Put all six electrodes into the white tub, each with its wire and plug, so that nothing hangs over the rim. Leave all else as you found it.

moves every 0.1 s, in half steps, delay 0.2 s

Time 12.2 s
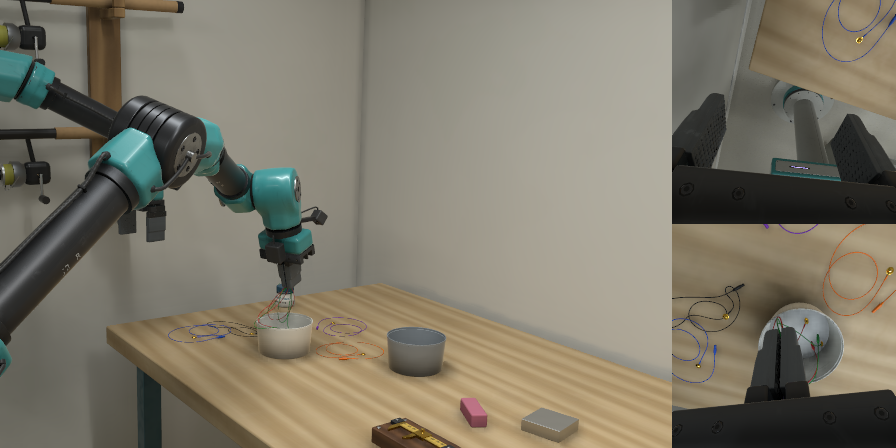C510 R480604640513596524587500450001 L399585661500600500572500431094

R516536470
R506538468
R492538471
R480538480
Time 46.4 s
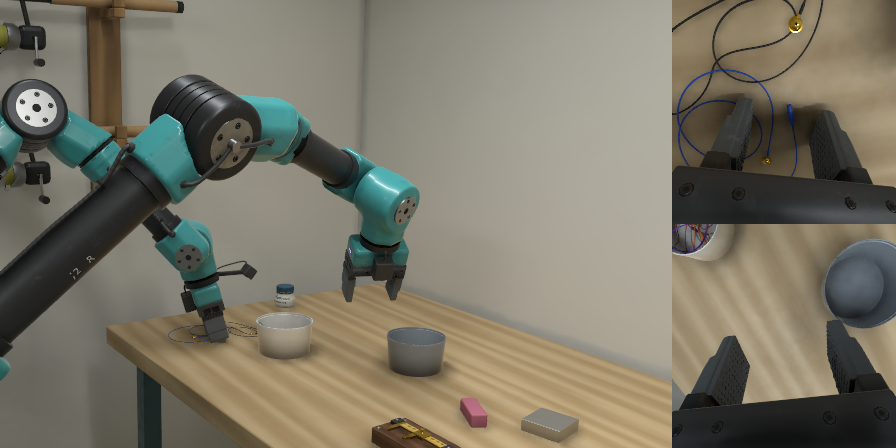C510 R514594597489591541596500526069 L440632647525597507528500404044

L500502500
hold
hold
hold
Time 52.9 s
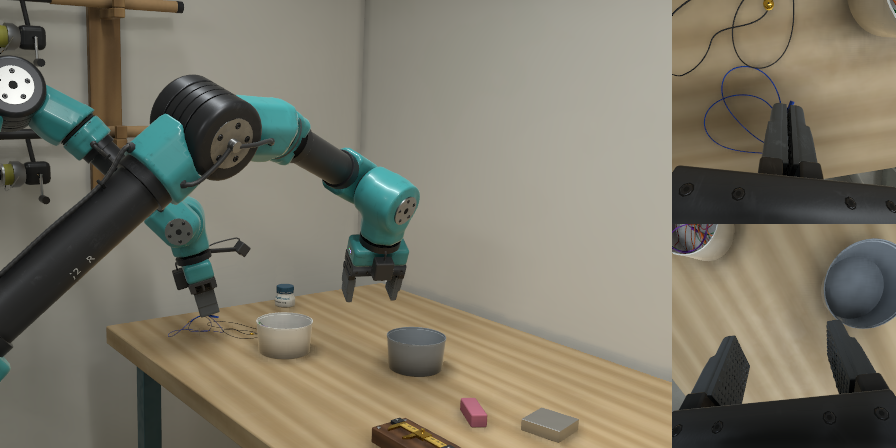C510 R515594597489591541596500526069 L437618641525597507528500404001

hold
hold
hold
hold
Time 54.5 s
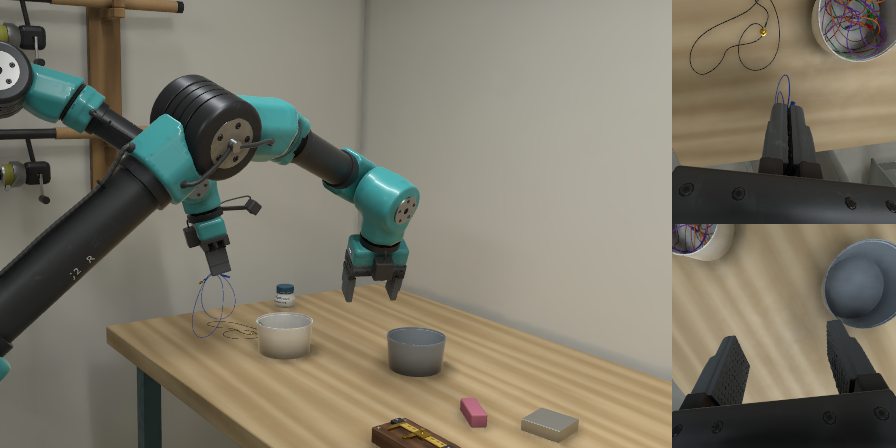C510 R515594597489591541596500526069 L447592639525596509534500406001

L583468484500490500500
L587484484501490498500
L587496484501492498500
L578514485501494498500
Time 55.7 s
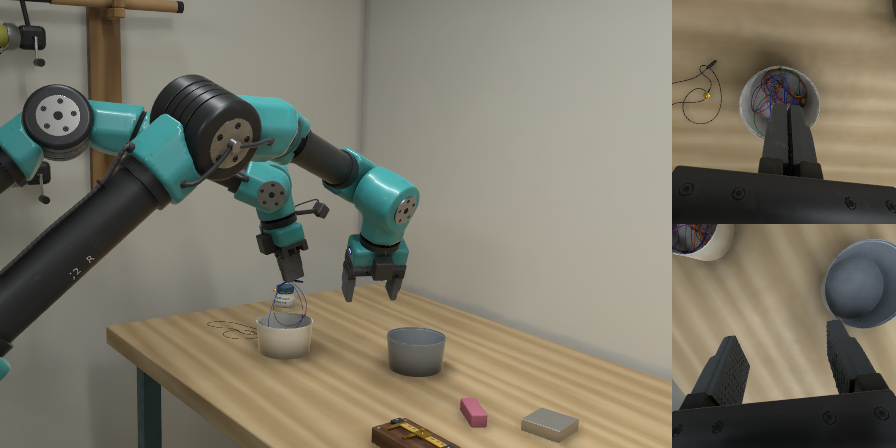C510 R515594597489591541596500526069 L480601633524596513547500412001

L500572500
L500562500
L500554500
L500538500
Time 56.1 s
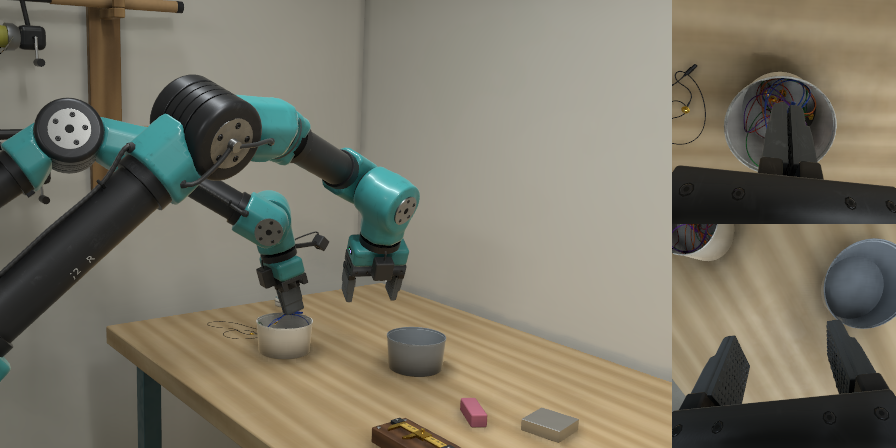C510 R515594597489591541596500526069 L480615632524596513547500412001

L500522500500500500511
L500510500
hold
hold
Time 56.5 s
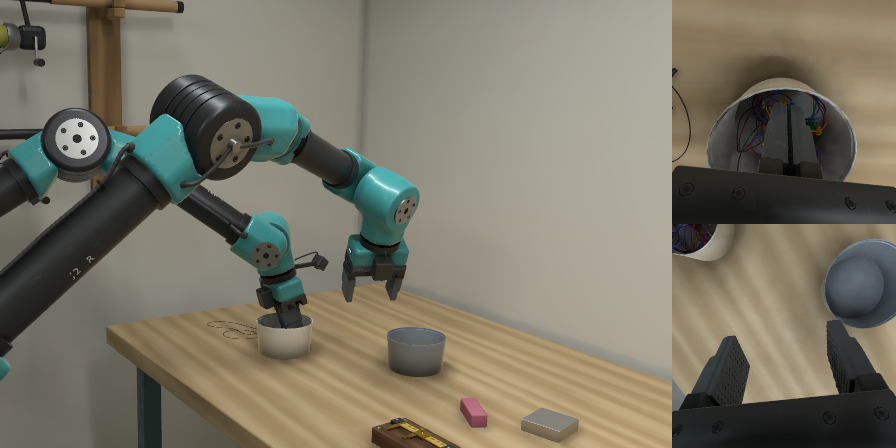C510 R515594597489591541596500526069 L480624632524596513547500412001

hold
L500500500
hold
hold
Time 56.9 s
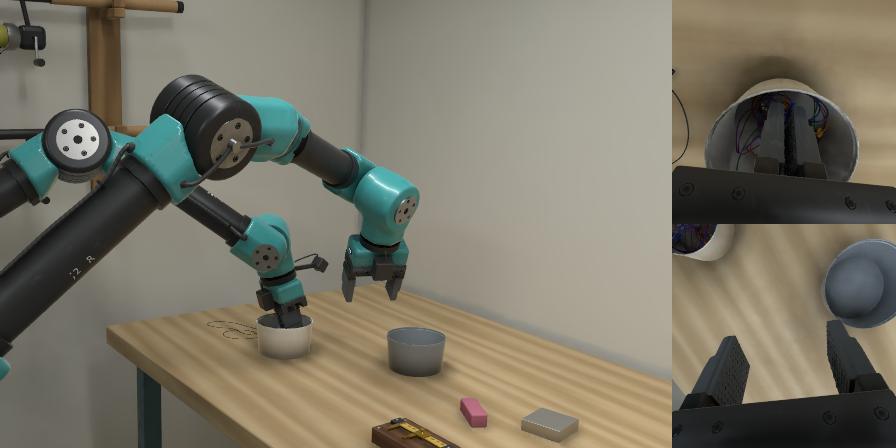C510 R515594597489591541596500526069 L480624632524596513547500412012

hold
hold
hold
hold
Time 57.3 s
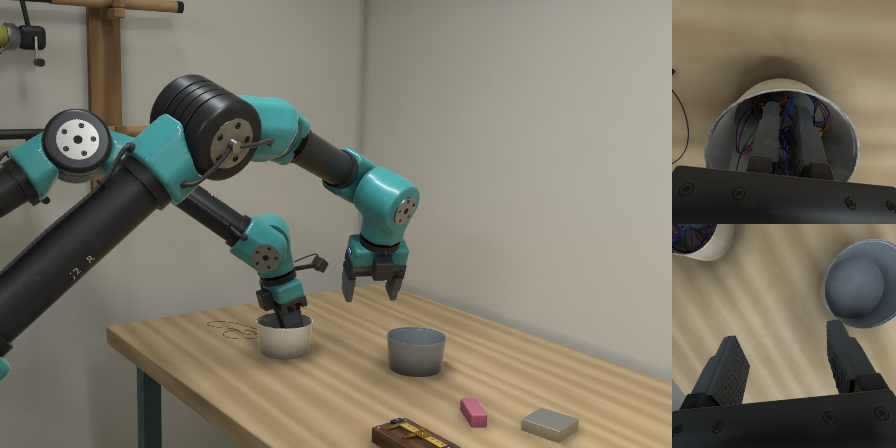C510 R515594597489591541596500526069 L480624632524596513547500412012

hold
hold
L500486500
L500468500
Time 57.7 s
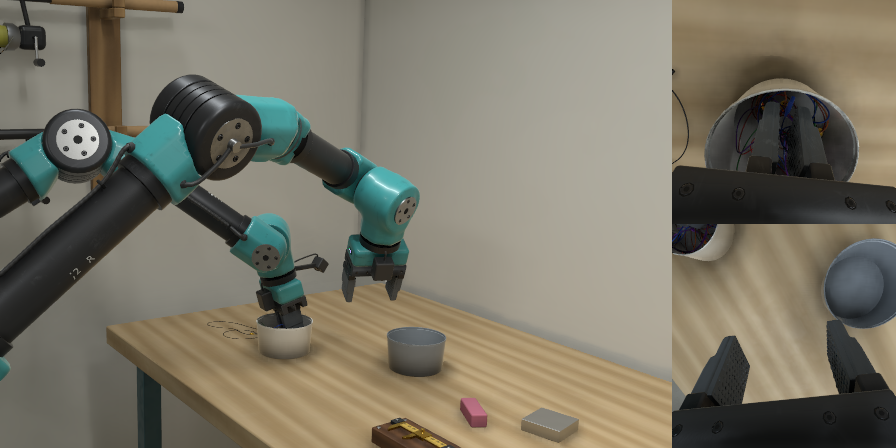C510 R515594597489591541596500526069 L480624632524596513547500412012

L499442502
L494428504500506500540
L483440517497522501540
L470472529495540502540
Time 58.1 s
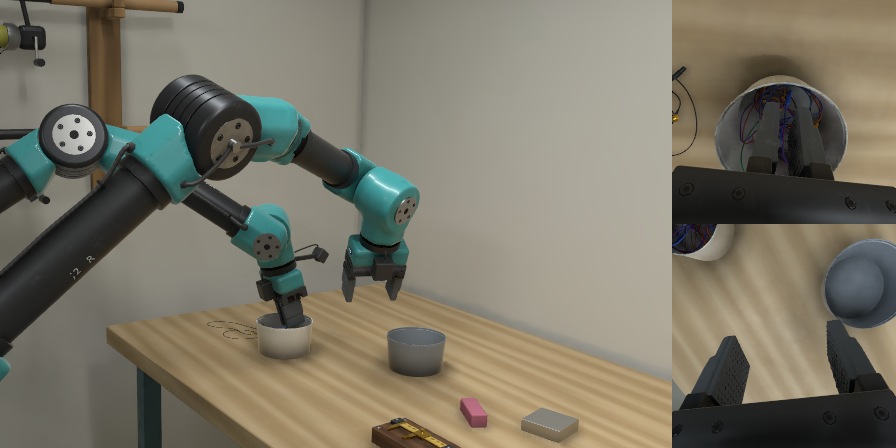C510 R515594597489591541596500526069 L480618633524596513547500412012

L460500538494550500540
L459516540494552498540
L457522541495552496540
L455522541497554492539
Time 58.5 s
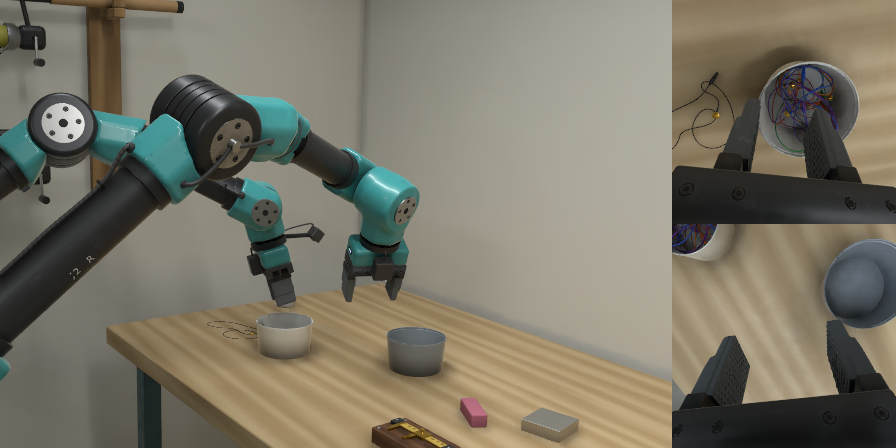C510 R515594597489591541596500526069 L473611639527596502517497402050

L452522542501554487500
L455522539501552485500
L456532537501548485500
L461544534501542485500
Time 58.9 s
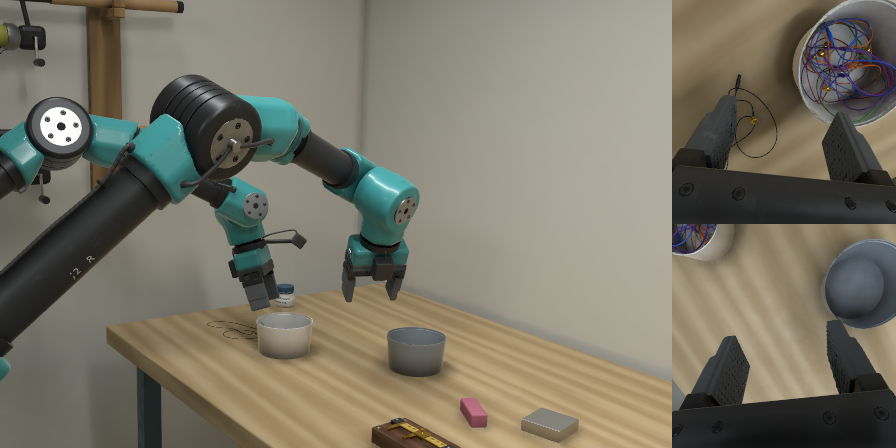C510 R515594597489591541596500526069 L463615648531594489477496403086

L477548521502526490500
L493546508501512496500
L500532500
L502520501
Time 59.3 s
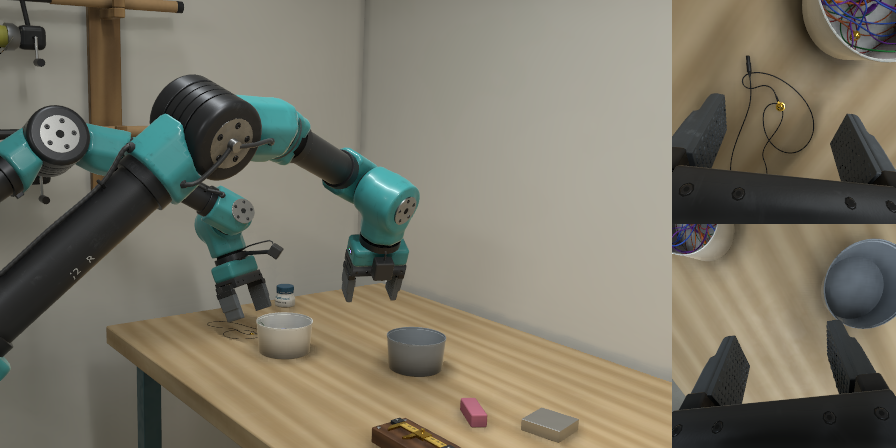C510 R515594597489591541596500526069 L456625654536591480453500412093

L503510499500500500500
L500504500
hold
hold
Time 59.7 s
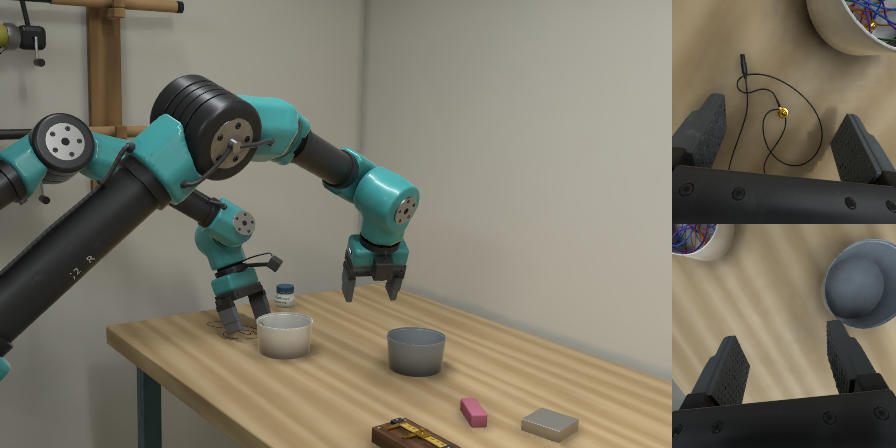C510 R515594597489591541596500526069 L457629654536591480452500412093

hold
L501504498
L501508496
L502508494
L502508494
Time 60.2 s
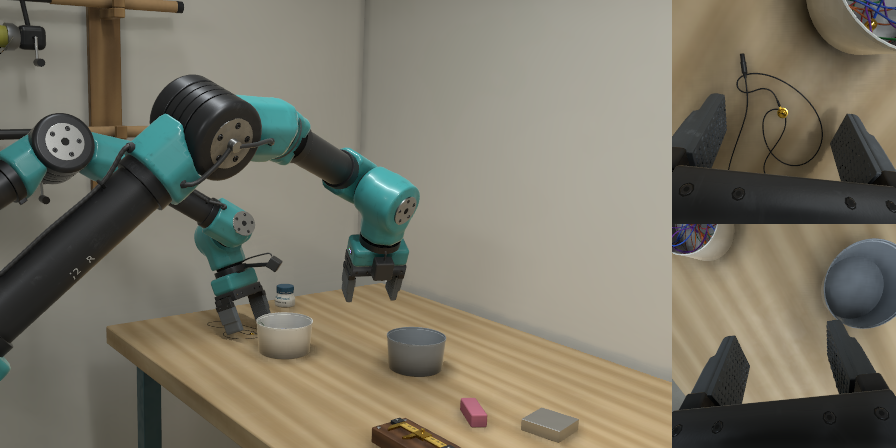C510 R515594597489591541596500526069 L456629654535591480452500412093

L501510496
L500510500
L498508499
L500500500
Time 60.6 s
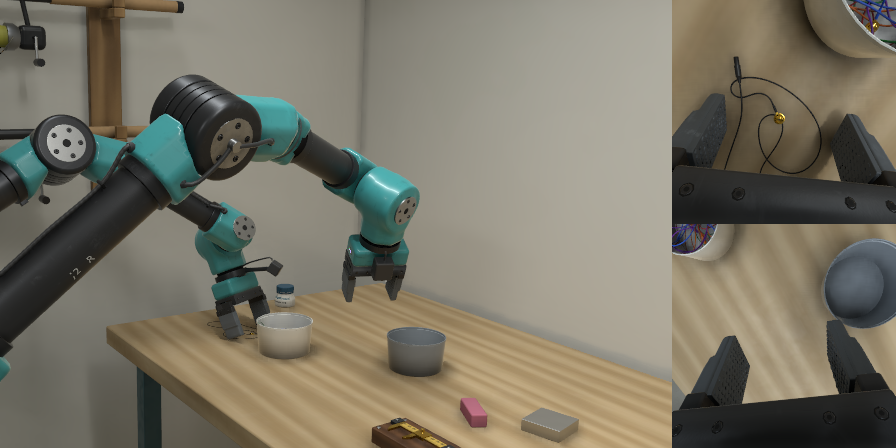C510 R515594597489591541596500526069 L457631653536591480452500412093

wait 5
L498502499
L498502499500500500460
L500502500500500500460
L500502500500500500460
L500502500500500500460
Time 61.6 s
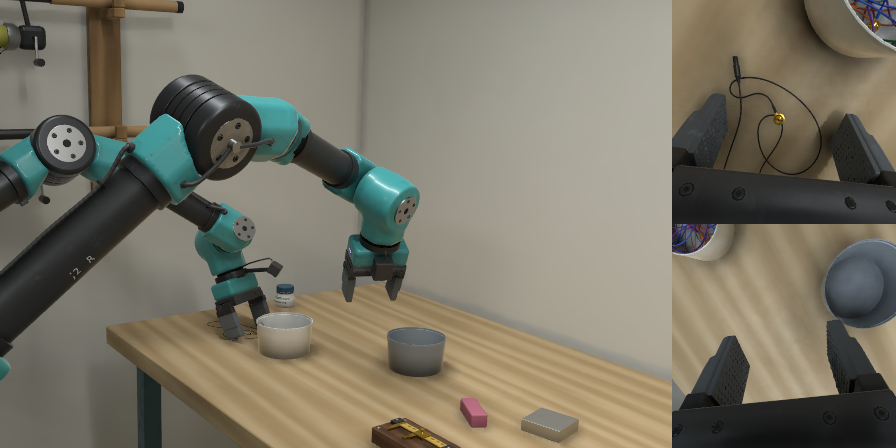C510 R515594597489591541596500526069 L457631653536591480452500412087

L500502500500500500460
L500502500500500500490
L500502500500500500490
L500502500500500500490
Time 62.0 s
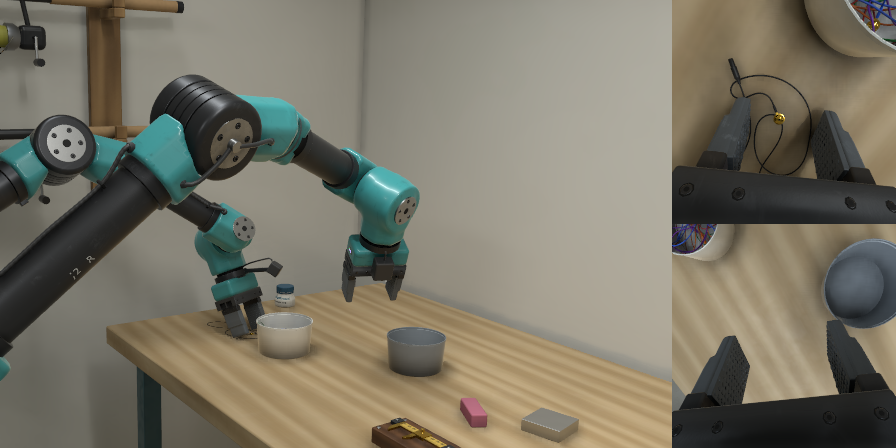C510 R515594597489591541596500526069 L457631653536591480452500412047

L502502501501500498460
L500502500500500500490
L501502503500500500490
L502502501500500500490
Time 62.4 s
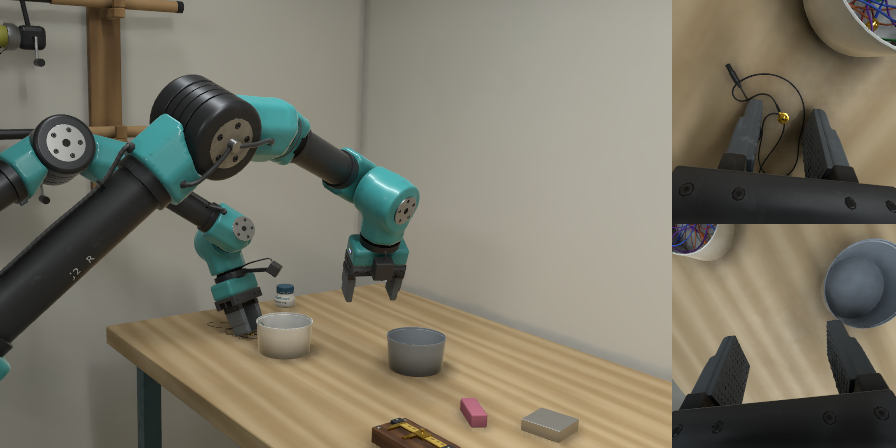C510 R515594597489591541596500526069 L457631653536591480452500412030

L500502500500500500475
hold
hold
L500502500500500500497
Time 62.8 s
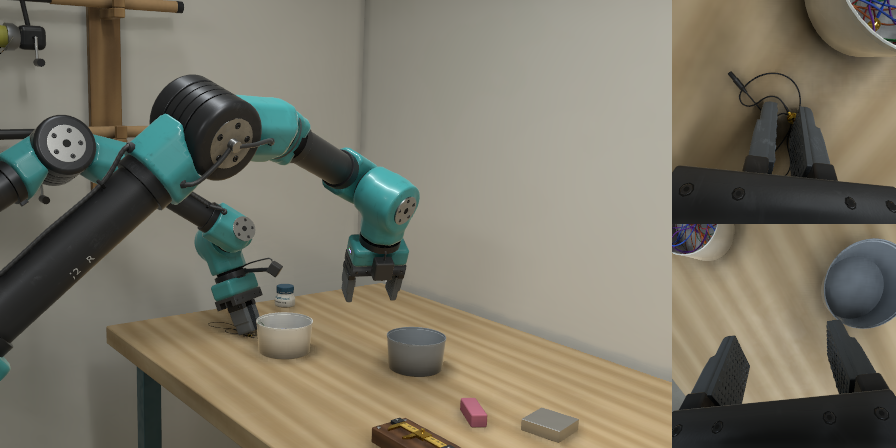C510 R515594597489591541596500526069 L457631653536591480452500412008

hold
L500502500500500500506
hold
hold
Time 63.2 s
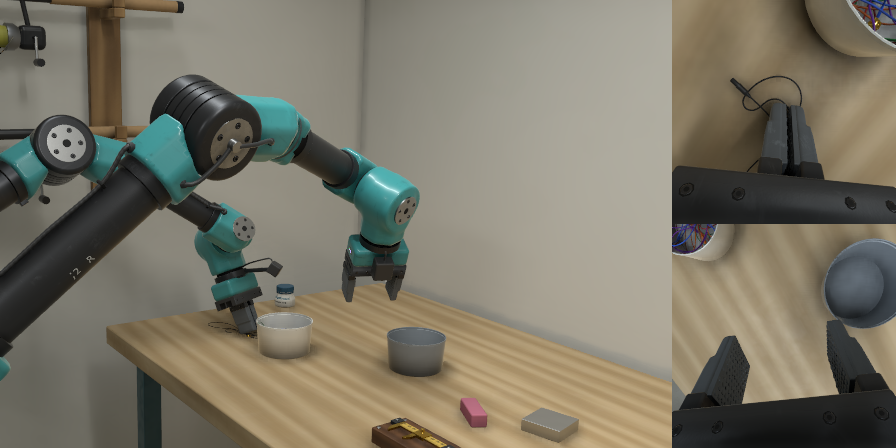C510 R515594597489591541596500526069 L457631653536591480452500412005

hold
hold
hold
hold
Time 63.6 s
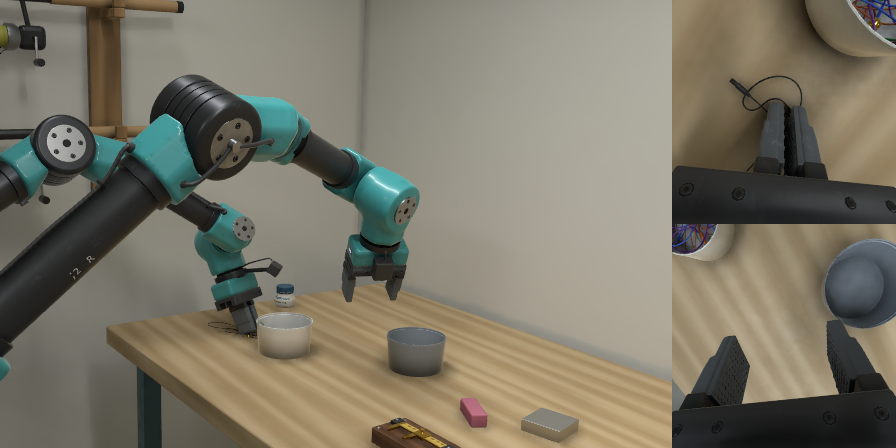C510 R515594597489591541596500526069 L457631653536591480452500412006

hold
L500502500500500500497
hold
hold
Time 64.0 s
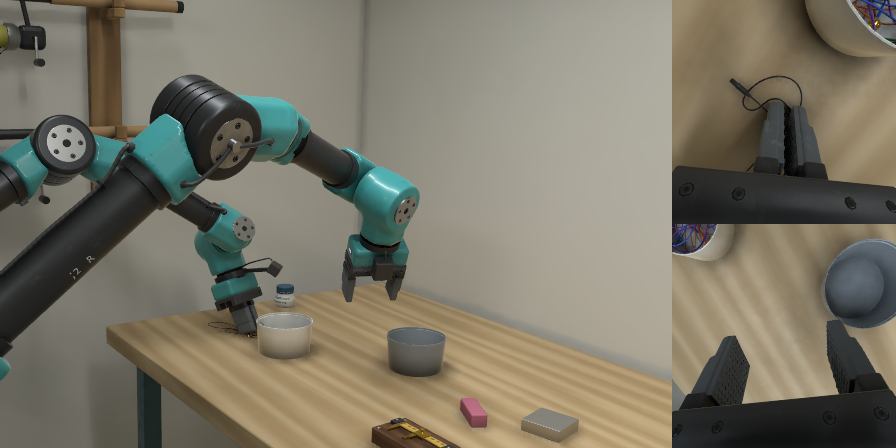C510 R515594597489591541596500526069 L457631653535591480452500412004

hold
hold
hold
L500496500
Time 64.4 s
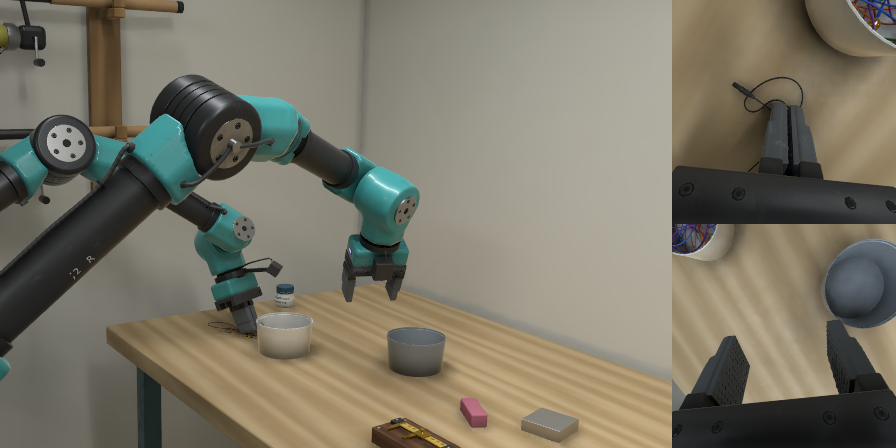C510 R515594597489591541596500526069 L457631653535591480452500412001

L500484500
L499460502
L497434501
L497422501
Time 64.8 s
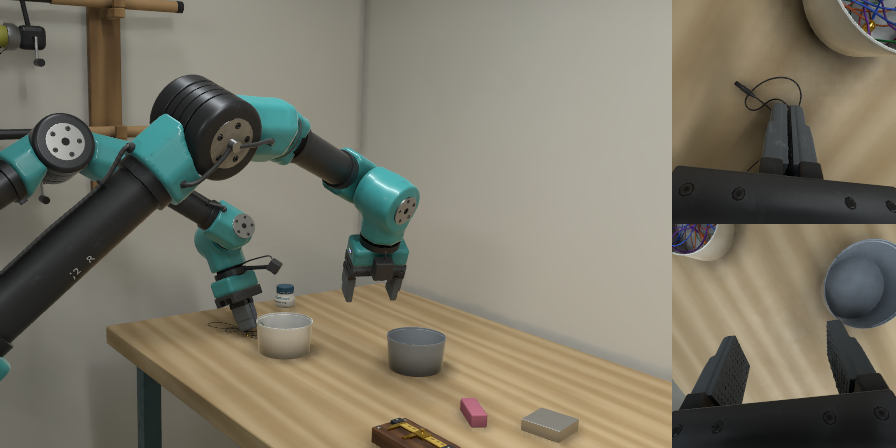C510 R515594597489591541596500526069 L456627653535591480452500412001

L497424501
L497440501
L497462501
L499480502
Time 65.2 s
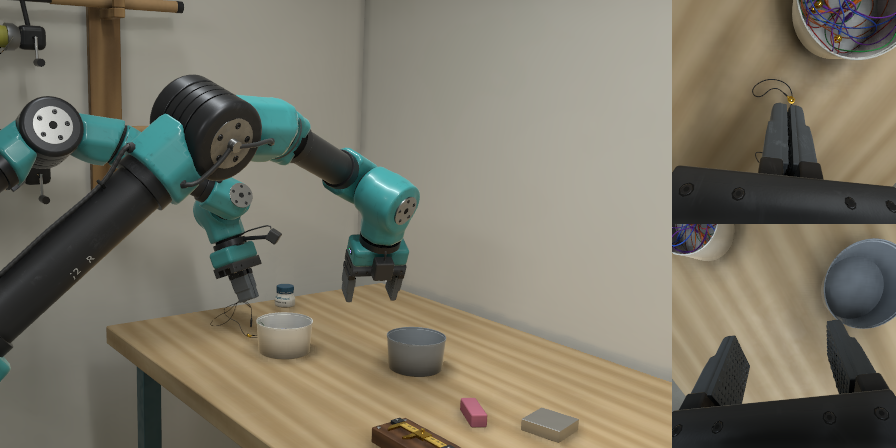C510 R515594597489591541596500526069 L456611654536591481452500412001

hold
hold
hold
hold
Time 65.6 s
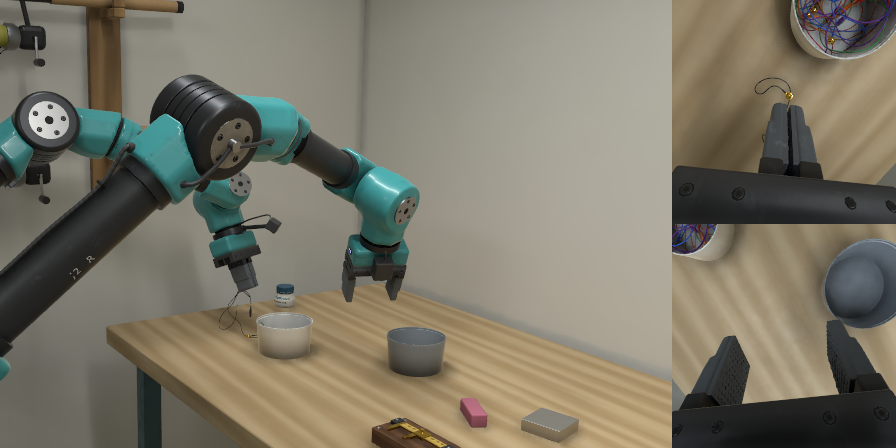C510 R515594597489591541596500526069 L456609654535591480452500412001

hold
hold
hold
hold
